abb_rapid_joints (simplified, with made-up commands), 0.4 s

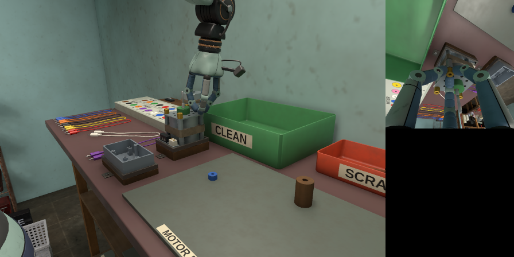R joints -11 38 80 8 62 -170, 529 144 122, -13 12 -98, -99 5 14, 11, tips 0 -14 147, 12 8 147, -11 6 147. Torso joints 288. Base. Camera 93 -427 300, 55 77 -31, 80 -59 -5
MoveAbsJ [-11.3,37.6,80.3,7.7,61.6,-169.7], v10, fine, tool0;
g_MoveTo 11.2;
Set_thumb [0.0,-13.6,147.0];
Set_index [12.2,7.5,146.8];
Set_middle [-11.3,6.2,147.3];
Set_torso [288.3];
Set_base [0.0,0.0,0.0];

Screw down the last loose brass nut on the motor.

MoveAbsJ [-11.4,37.5,80.4,7.4,61.4,-162.0], v10, fine, tool0;
g_MoveTo 0.0;
Set_thumb [0.0,-5.7,142.8];
Set_index [3.7,2.3,142.1];
Set_middle [-0.9,0.7,141.1];
